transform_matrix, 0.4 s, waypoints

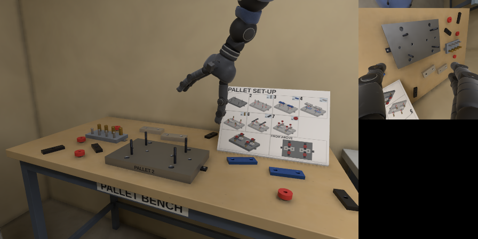R 578 -540 1099, 24 44 -86, 49 71 50, 152, tips 0 -92 177, 15 90 178, -15 90 178. Base. Camera -187 -543 1239, 96 10 -26, 10 -99 1
matrix: -0.837 0.492 0.239 0.578 0.545 0.713 0.441 -0.540 0.047 0.500 -0.865 1.099; gripper: 0.152; thumb: 0.000 -0.092 0.177; index: 0.015 0.090 0.178; middle: -0.015 0.090 0.178
base: 0.000 0.000 0.000

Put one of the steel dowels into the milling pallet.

matrix: -0.835 0.496 0.240 0.637 0.515 0.548 0.659 -0.401 0.195 0.674 -0.713 1.074
